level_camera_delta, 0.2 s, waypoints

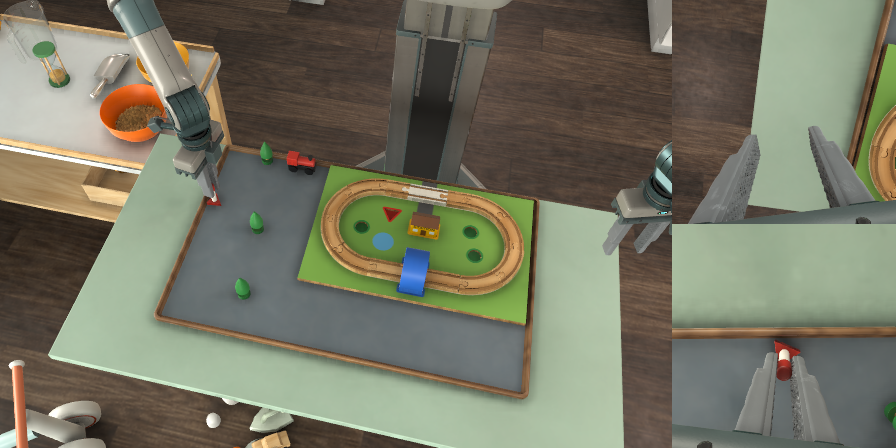R -294 1136 844, 0 100 0, 37 0 93, 15. L 559 1035 623, 0 100 0, -100 0 -8, 52. Base. Camera 1203, 0 84 55, 100 1 0

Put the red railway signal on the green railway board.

R516485498500496500495 L500500500 B500500500
